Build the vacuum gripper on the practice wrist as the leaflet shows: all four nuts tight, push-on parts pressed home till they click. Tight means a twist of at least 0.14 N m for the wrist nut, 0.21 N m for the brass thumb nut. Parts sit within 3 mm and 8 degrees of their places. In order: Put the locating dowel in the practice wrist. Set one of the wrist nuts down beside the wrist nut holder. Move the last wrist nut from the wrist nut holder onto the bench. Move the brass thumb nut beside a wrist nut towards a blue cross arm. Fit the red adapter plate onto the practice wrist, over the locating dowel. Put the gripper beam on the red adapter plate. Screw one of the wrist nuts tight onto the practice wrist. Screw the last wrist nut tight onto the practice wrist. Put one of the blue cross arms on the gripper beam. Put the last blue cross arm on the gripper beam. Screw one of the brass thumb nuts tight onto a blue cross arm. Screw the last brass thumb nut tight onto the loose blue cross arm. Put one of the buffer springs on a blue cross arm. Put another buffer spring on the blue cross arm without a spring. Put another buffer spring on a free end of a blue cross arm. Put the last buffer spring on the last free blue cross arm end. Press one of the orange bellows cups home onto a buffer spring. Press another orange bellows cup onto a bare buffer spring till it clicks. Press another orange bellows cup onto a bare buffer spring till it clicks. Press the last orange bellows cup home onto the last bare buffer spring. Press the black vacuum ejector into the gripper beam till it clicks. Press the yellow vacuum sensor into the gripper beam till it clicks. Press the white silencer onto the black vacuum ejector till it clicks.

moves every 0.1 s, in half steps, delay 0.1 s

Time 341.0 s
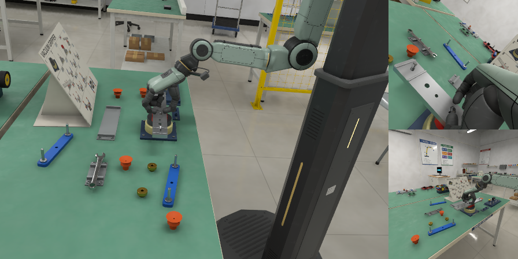C528 R481632524495600498409495459009t522536628i523576631m508553589r487548580e595571547

R497498499500448500500
R500500500499444498500
R500500500499440498500
R499500498500438500500
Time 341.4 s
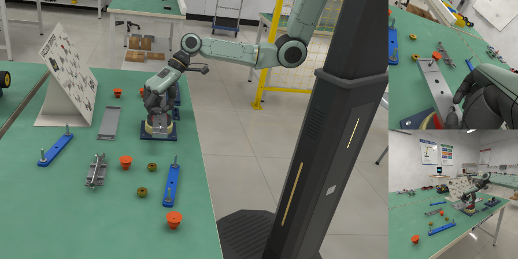C528 R481632523497600497435495424009t522536628i523576631m508553589r487548580e584570548

R499500498500438500500
R499500498499436498500
R500498500499436498500
R500498500501436497500
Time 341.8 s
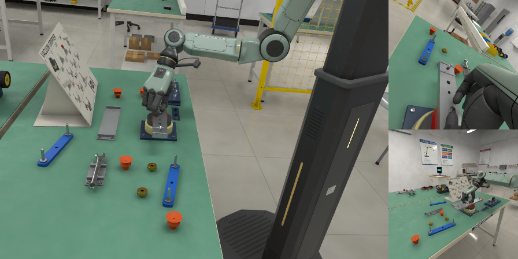C528 R481632523498600495478494403009t522536628i523576631m508553589r487548580e569566550

R499500498501436497500
R501500497502436499500
R502500499502436499500
R502498499501436497500
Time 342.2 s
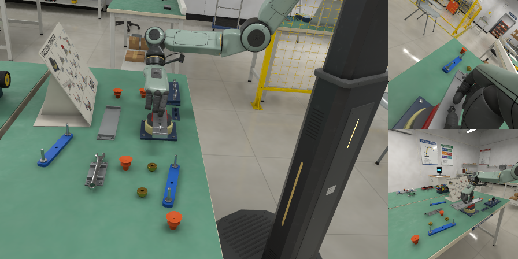C528 R481632523500600495527495404009t522536628i523576631m508553589r487548580e552559550

R502498499501442497500
R502498499502466499500
hold
hold
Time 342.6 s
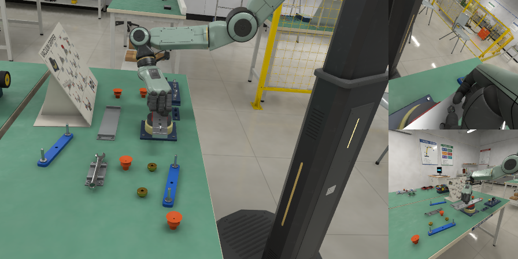C528 R481632522502600495552495415009t522536628i523576631m508553589r487548580e543553548

hold
Rt500501500i500498500
Rt500504500i500495500
hold
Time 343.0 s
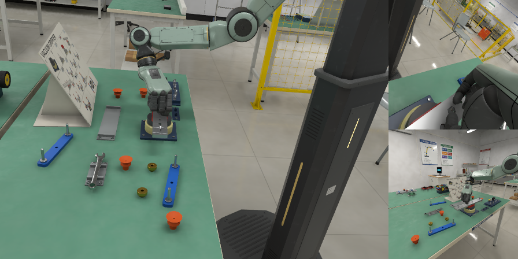C528 R482632522502600496552495415009t522537629i524575631m508553589r487548580e542553548

Ri500495500
Rt500502500i500495500
Ri500495500
Rt500503500i501495500
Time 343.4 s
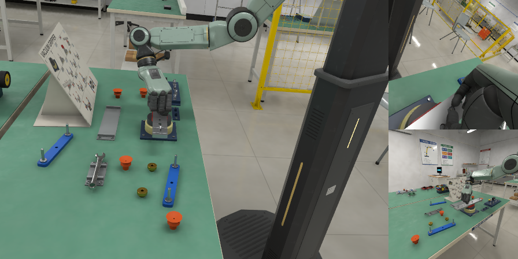C528 R482632522502600496552495415001t522541629i524569631m508553589r487548580e542553548

Rt500504500i500499500
Rt500504500i500500499
Rt501502498i501496497
R500502500t501506496i502491495m500500497r500500497
Rt502509494i503487493m500500496r500500496
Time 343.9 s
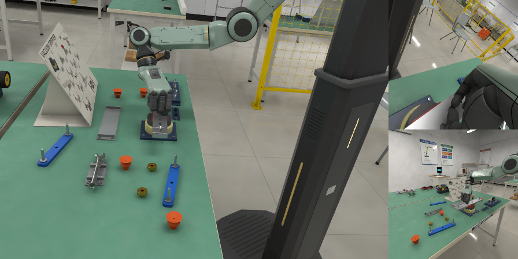C528 R481632522502600496552495415000t522542629i525569631m508553589r487548580e542553548

R501500502500506500500t501510495i502488494
R499500503500530500500t501511495m500500496r500500497
R500502504500554500500m500500496r500500497
R500502504500562500500m500500496r500500497
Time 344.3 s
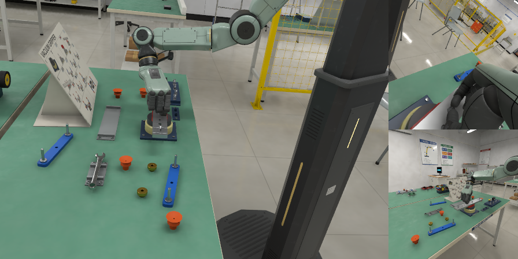C528 R481632522502600496538495407000t522542629i525568631m508553584r487549575e546555549

R499502503500564500500m500500496r500501497
R499502503500564500500m500500496r500501497
R499502503500564500500
R499502503500564500500m500501497r500501497
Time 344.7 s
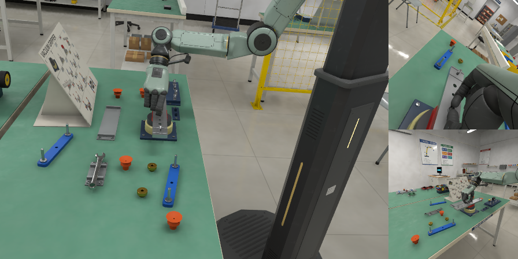C528 R481631523500600495490495401000t522542629i524568631m508553579r487550571e562563550

R501504502500564500500
R501504502500564500500
R501504502500564500500m500500499r500501498
R501504502501564502500
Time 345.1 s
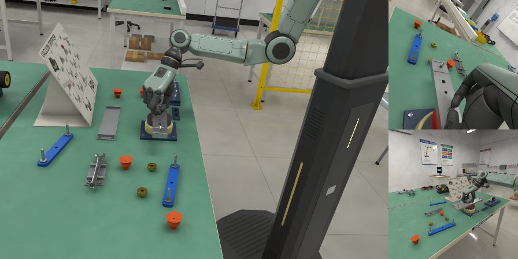C528 R481631523498600496444496417000t522542629i524568631m508554576r487550568e578568549

R501504502501562502500
R503504501500558500500
R503504501500552500500
R503506501501550502500
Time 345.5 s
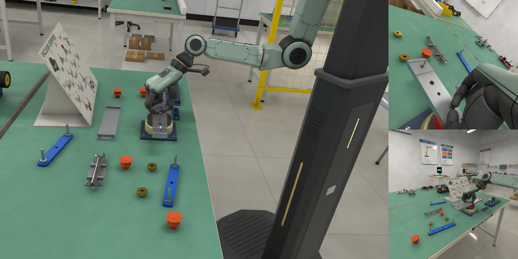C528 R481631524496600497413495450000t522542629i524568631m508554576r487551567e591571547

R503506501501548502500
R503506501502546499500
R503506501501546497500
R503506501500546500500
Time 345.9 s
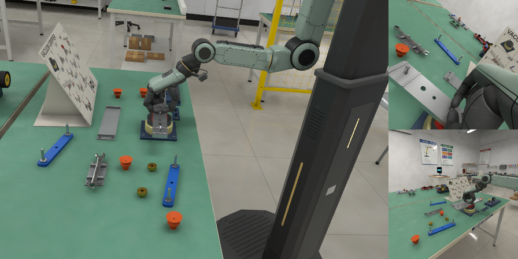C528 R481631524496600499401496489000t522542629i524568631m508554576r487551567e598571547

R503506501500546500500
R503506501502548499500
R502506499502550499500
R502506499502552499500
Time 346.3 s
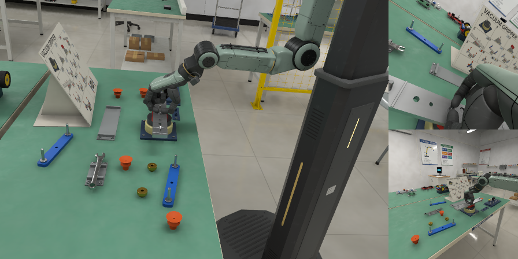C528 R482631524495600501402495520000t522542629i524568631m508554576r487551567e597571547

R502506499502556499500
R503506498502560499500
R503506498502562499500
R502506499501564497500
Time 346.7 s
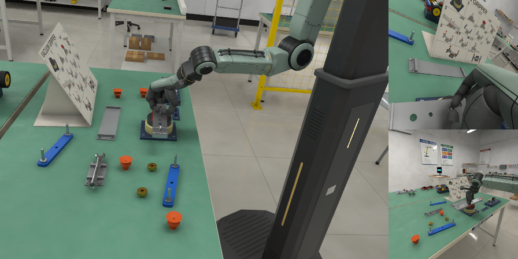C528 R482631524495600503420495560000t522542629i524568631m508554576r487551567e591570544

R502506499501564497500
R503506498502564499500
R502506496502564499500
R501506497501564497500
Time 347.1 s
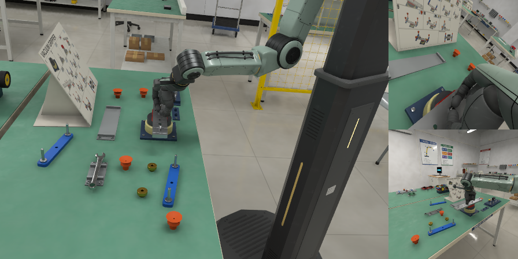C528 R483631524497600504458495590000t522542629i524568631m508554576r487551567e579568536

R501506497501564497500
R501506497501564497500
R501504497499564498500
R501504497499564498500
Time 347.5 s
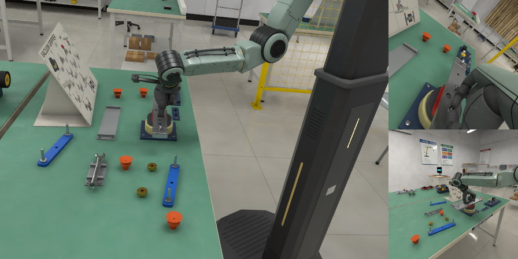C528 R483631524499600505505495600000t522542629i524568631m508554576r487551567e563562529

R498504497501564497500
R499504498501556497500
R499504498499532498500
hold
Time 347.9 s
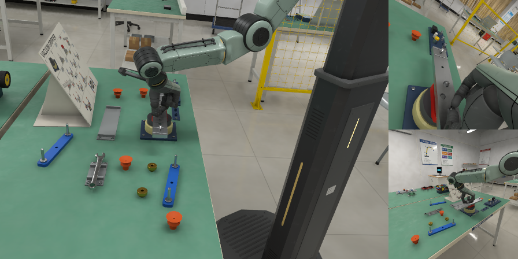C528 R483632523502600504547495588000t522542629i524568631m508554576r487551567e548554525

hold
Rt501508496i501492496
Rt500502499i500498499
Rt500499500i500501500
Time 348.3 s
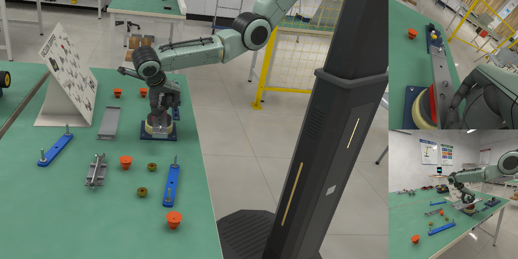C528 R483632523502600504548496588000t522542629i524568631m508554576r487551567e547553525

R500504500500494500500
R500504500500472500500t500498500i500501500
R501502502500450500500t500498500i500502500
R501500502500440500500t500496500i499504500
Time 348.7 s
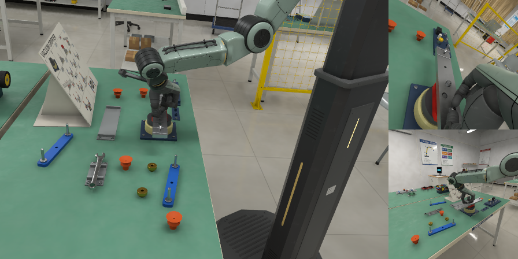C528 R483632523502600504535496594002t522540628i524569631m508554576r487551567e550555525

R501500502500436500500t500494500i499509499m500499505r500498505
R501502502501436502500t500496500i499506499m500499507r500497507
R499502503499436503500t501499500m500500507r500497508
R499500503499436503500m499500507r500499507
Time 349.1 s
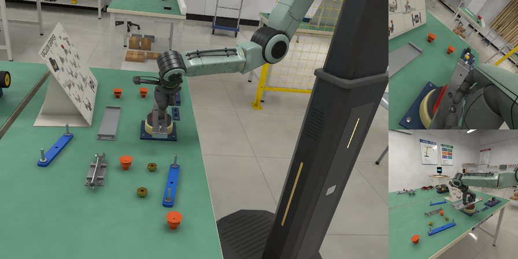C528 R483632524500600505487495599011t522535628i523577630m508553581r487549573e565563529

R501500502501436502500t500501500i500499500m499500506r500500505
R501500502501436502500m500499505r500501504
R498502501498436501500m500500503
R498502501498436501500r500500501
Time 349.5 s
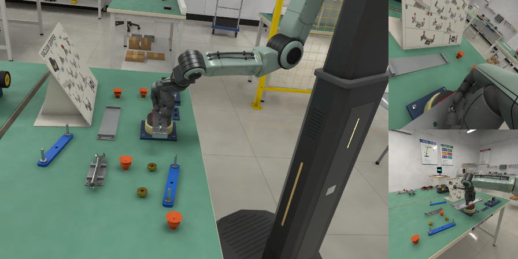C528 R483632524498600504441495581009t522536628i523576630m508552588r487548579e580568537

R497500502499436503500
R498500501498438504500
R498500501497440502500
R498500501498444501500
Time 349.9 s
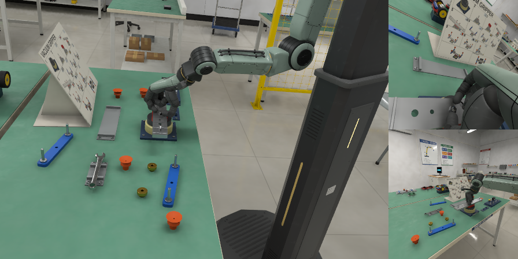C528 R482632524496600502410496544009t522536628i523576630m508553589r487548580e592571544

R498500501499448503500
R497500499498450501500
R497500499498452501500
R498500501498454501500
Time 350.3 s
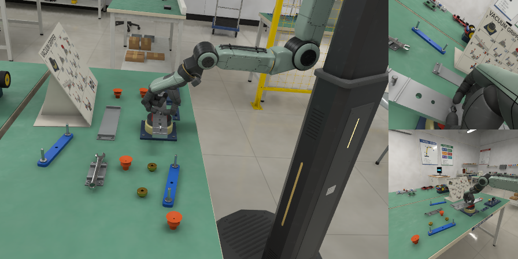C528 R482632524496600501400496501009t522536628i523576630m508553589r487548580e598571547

R500500500498456501500
R497498499498456501500
R497498499498454501500
R497500499498452501500
